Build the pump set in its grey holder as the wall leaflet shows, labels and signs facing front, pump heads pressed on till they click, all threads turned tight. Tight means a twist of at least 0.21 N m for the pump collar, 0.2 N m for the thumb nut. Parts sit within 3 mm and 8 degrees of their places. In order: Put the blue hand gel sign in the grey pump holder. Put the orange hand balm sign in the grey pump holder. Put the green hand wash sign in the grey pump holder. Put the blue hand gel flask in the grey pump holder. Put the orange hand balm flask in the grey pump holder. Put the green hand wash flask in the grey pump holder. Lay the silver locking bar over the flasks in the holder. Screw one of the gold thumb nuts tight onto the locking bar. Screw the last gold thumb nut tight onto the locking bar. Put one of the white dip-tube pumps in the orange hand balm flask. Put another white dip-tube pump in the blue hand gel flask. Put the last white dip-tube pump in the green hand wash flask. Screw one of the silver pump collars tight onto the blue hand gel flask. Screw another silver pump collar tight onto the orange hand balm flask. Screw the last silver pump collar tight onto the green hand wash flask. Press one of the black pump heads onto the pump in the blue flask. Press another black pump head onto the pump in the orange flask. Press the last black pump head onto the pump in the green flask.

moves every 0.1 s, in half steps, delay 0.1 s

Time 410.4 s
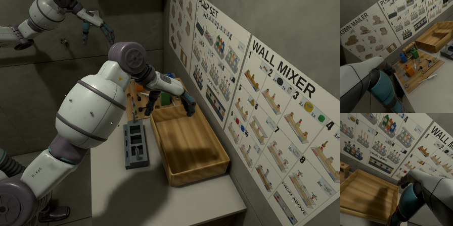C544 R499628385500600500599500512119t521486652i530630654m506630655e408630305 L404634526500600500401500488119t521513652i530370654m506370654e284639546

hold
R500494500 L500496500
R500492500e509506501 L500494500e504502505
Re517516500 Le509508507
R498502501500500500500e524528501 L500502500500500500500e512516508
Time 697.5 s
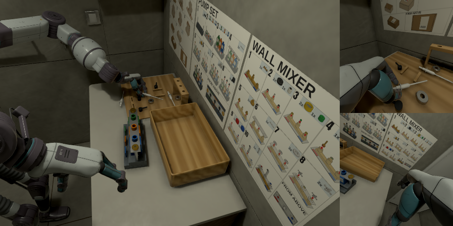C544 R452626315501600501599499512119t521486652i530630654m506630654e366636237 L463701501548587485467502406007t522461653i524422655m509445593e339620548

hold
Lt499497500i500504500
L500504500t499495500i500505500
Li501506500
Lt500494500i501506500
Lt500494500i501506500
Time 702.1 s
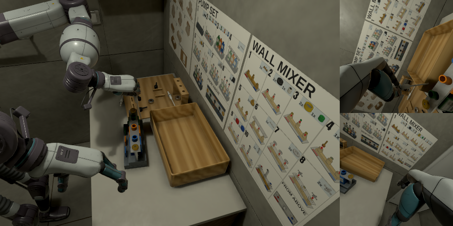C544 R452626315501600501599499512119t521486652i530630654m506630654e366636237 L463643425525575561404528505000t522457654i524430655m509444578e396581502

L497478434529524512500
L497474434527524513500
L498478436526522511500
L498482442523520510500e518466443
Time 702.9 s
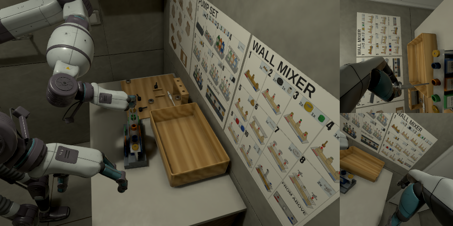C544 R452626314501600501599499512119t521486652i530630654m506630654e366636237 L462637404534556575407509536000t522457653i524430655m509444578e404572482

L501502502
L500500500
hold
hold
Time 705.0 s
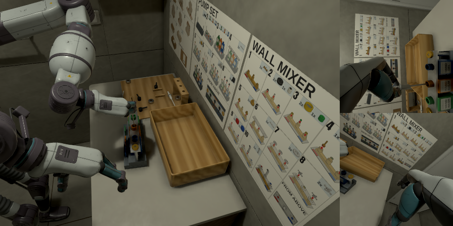C544 R452626315501600501599499512119t521486652i530630654m506630654e366636237 L462644404536556574407511536000t522457653i524430655m509444578e405575482

L501564502e509532490
L500564500e510536492
L500556500e508532493
L500540500
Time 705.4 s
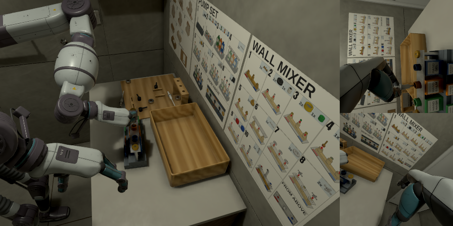C544 R452626315501600501599499512119t521486652i530630654m506630654e366636237 L462656404536556574407511536000t522457653i524430655m509444578e406581480

L498536501
L498534501
L500532500
L500530500
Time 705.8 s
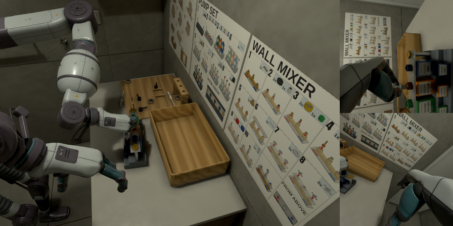C544 R452626315501600501599499512119t521486652i530630654m506630654e366636237 L462664404536556574407511536000t522457653i524430655m509444578e408588479

L500526500e502510495
L500516500
hold
hold
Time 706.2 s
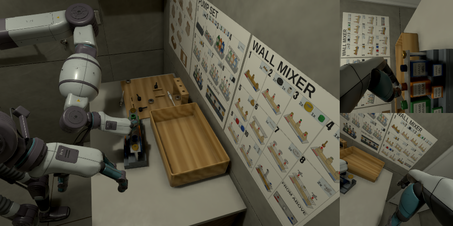C544 R452626315501600501599499512119t521486652i530630654m506630654e366636237 L462668404536556574407511536000t522457653i524430655m509444578e408589478

hold
Lt501494499i501507498
Lt500498499i500502499
Lt500501500i500499500
hold
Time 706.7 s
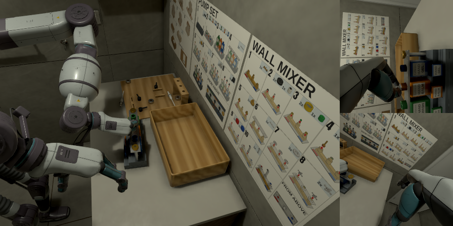C544 R452626315501600501599499512119t521486652i530630654m506630654e366636237 L462668404536556574408511536001t522458653i524429655m509444578e408589478

Li500499500
Lt500501500i500499500
Lt500503500i499497500
Lt500507500i499491500m500502503
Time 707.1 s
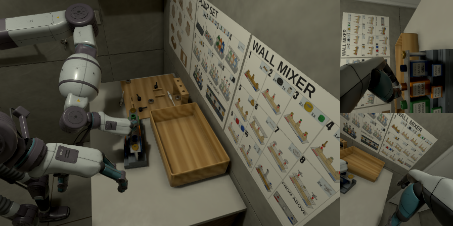C544 R452626315501600501599499512119t521486652i530630654m506630654e366636237 L462668404536556574408511536002t522459653i524428655m509444578e408589478

Li499493500m500501505
Lt500503500m500501510
Lt500499500
Lm500500504
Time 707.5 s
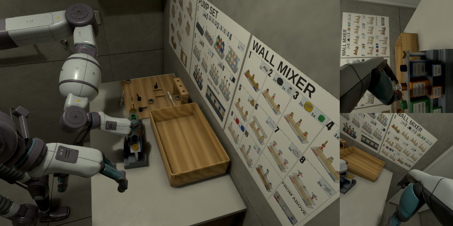C544 R452626315501600501599499512119t521486652i530630654m506630654e366636237 L462668404536556574408511536011t521465653i523420655m509446586e408589478

Lt500499500m500500503
Lm500500503
hold
Lm500500503
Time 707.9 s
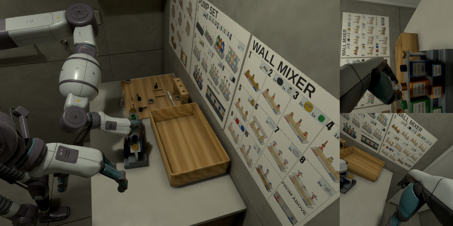C544 R452626315501600501599499512119t521486652i530630654m506630654e366636237 L462668404536556574408511536010t522463653i523420655m509446591e408589478

hold
L500498500
L500486500
L501472504498500501500t500498500i501503500
L508462520492498501500t500497499i501505499
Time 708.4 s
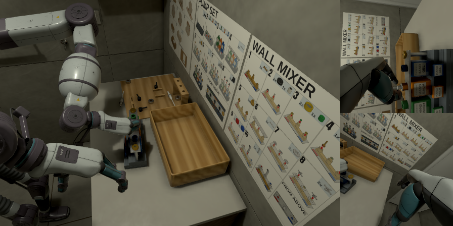C544 R452626315501600501599499512119t521486652i530630654m506630654e366636237 L462665404536557574408511536009t522463653i523421655m509446592e407588479

L515466542481494501500t500492498i501510497m500500498
L521478563472492500500t500499500i500501500m500500501e463494586
L527494578467490503500m500500501e452504601
L530500585463490504500i499495501e444512607
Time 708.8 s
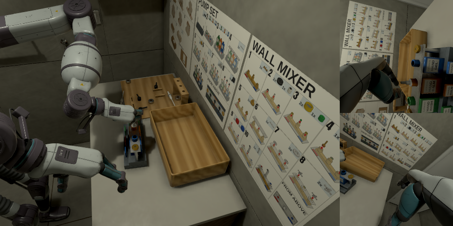C544 R452626315501600501599499512119t521486652i530630654m506630654e366636237 L466661415532569565406516529004t522460653i524425655m509446593e400587495

L530500585462488502500e437518607
L528502586462488502500e434520600
L530498585462490502500e430520593
L530500585462490502500e427518587
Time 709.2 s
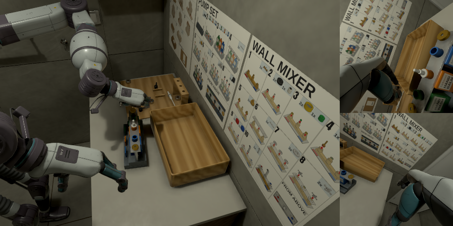C544 R452626315501600501599499512119t521486652i530630654m506630654e366636237 L472662432525585547403519517006t522461653i523423655m509446593e387590515

L528502586462490502500e428520579
L529504588462488502500e430522571
L531502587462488502500e430520567
L531504587462490502500e433520559
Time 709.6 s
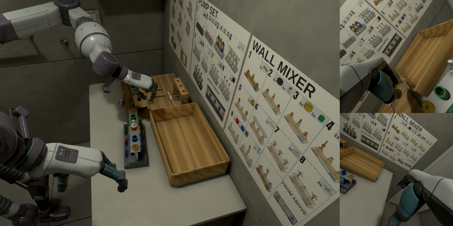C544 R452626315501600501599499512119t521486652i530630654m506630654e366636237 L477663447520594528402520505006t522461653i523423655m509446593e376593527

L530502585462490502500e435518552
L531500587461488500500e437516547
L529502588461488500500e441514541
L527510588462490502500e449516534
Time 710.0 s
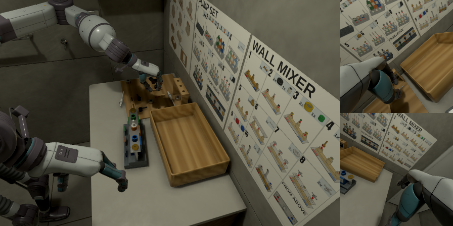C544 R452626315501600501599499512119t521486652i530630654m506630654e366636237 L484664465517599500402517491006t522461653i523423655m509446593e361598539

L531504587462490502500e457512526
L531504587462488502500e461512522
L528508586462488502500e469516519
L528506586464488502500e474514515
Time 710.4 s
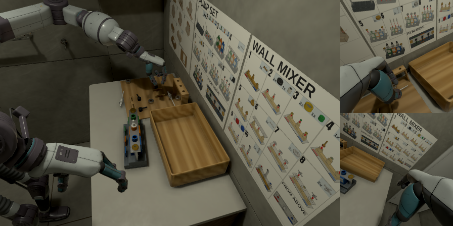C544 R452626315501600501599499512119t521486652i530630654m506630654e366636237 L490665482515596475403510480006t522461653i523423655m509446593e353600544

L529506588464488502500e478516511
L529506588462488502500e485518506
L529514588464488502500e491526504
L526526580466490501500e497534499
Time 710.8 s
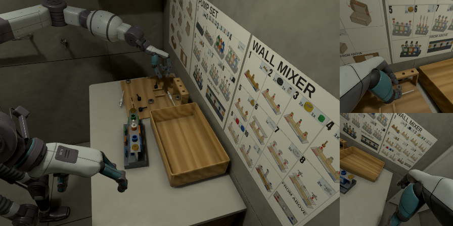C544 R452626315501600501599499512119t521486652i530630654m506630654e366636237 L495666499516587453404501471006t522461653i523423655m509446593e350604545

L523540568470490499500
L518550551478492500500
L512564534486494502500
L507568517
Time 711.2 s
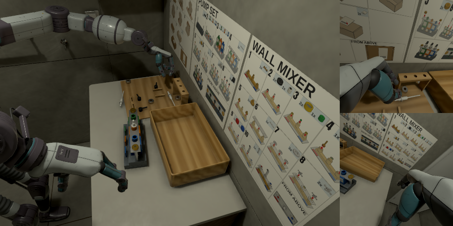C544 R452626315501600501599499512119t521486652i530630654m506630654e366636237 L499676509517578439406495466006t522461653i523423655m509446593e351613544

L503570507497498499500
L501570502e507530491
L498568501e509526490
L500554500e507522491
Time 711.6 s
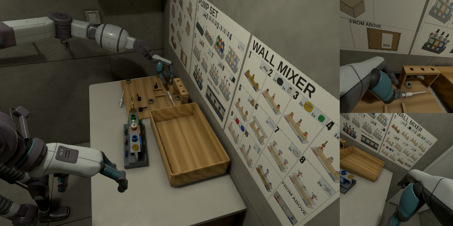C544 R452626315501600501599499512119t521486652i530630654m506630654e366636237 L499690510518577438406495466006t522461653i523423655m509446593e353620541

L500538500
L500522500
hold
hold
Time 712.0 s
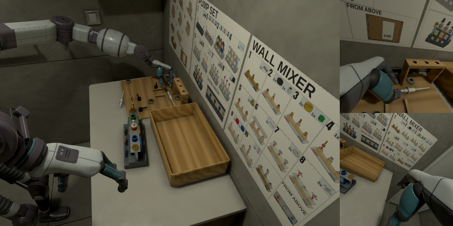C544 R452626315501600501599499512119t521486652i530630654m506630654e366636237 L499696510518577438406495466006t522461653i523423655m509446593e354622540

hold
hold
L502508495
L503516490501502502500
L505522485499504503500
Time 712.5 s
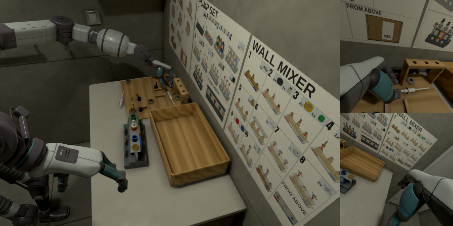C544 R452626315501600501599499512119t521486652i530630654m506630654e366636237 L500697510518577439406495466006t522461653i523423655m509446593e354623540

L507520484t500498500i500501500
L505520485501502502500
L504516488501502502500t500493498i501506498m500500498
L503512490t500499500i500502500m499500500
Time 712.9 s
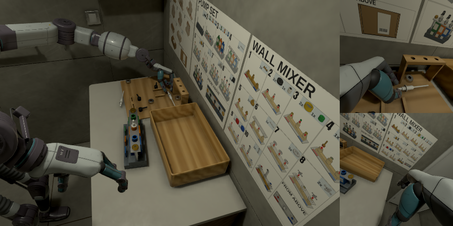C544 R452626315501600501599499512119t521486652i530630654m506630654e366636237 L500701507515577438406493468004t522459653i524424655m509446593e357626538

L501510493t500495499i500504499m500500499
L500506496t501491498i501508498m500500496
Lt500502501i500499501m500500501
L500500500
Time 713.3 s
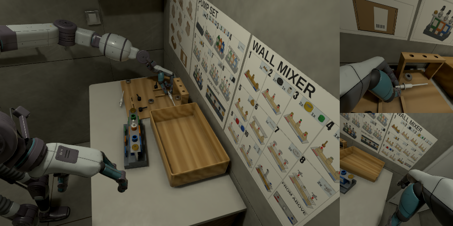C544 R452626315501600501599499512119t521486652i530630654m506630654e366636237 L501702505515577438405493468000t522453652i524429653m509446590e357626537

Lt499506501i499495501m500500503
Li500498500
Lt500501500
Lt500495500i500504500
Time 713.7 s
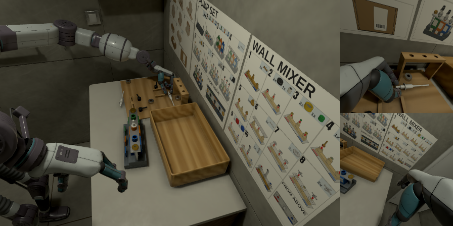C544 R452626315501600501599499512119t521486652i530630654m506630654e366636237 L501702505515577438405493468003t521459653i524425655m509446593e357626537

hold
Lt500495500i500504500
Lt500495500i501505500
Lt500499500i500501500
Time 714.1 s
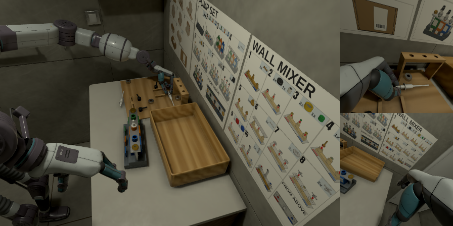C544 R452626315501600501599499512119t521486652i530630654m506630654e366636237 L501702505515577438405493468000t521454654i524428655m509446593e357626537

Lt501494498i501507498m500500498
Lt501487495i502513495m500501496
Lt502483493i503517493
Lt502484494m500500496
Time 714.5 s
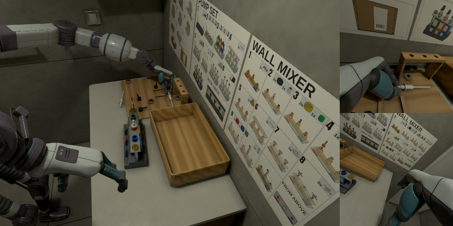C544 R452626315501600501599499512119t521486652i530630654m506630654e366636237 L501702505515577438405493468000t521453653i524430655m509446590e357626537

Lt503483494i503516494m500500496
Lm500500496
Lm500500496
hold
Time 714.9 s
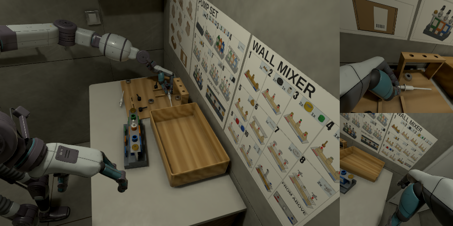C544 R452626315501600501599499512119t521486652i530630654m506630654e366636237 L501702505515577438405493468000t521452652i525430655m509446586e357626537

L498494505i502517494m500500496
L496482512
L496462517t503484495m500500497
L496444512m500499498e491470515
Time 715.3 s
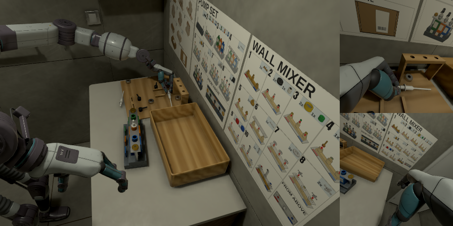C544 R452626315501600501599499512119t521486652i530630654m506630654e366636237 L500699507515577438405493468000t521452653i524430655m509446581e356625538

L497424508e490458517
L497406503m500498498e490452519
L497392493502502499500e488446518
L494392481504502500500e485442517
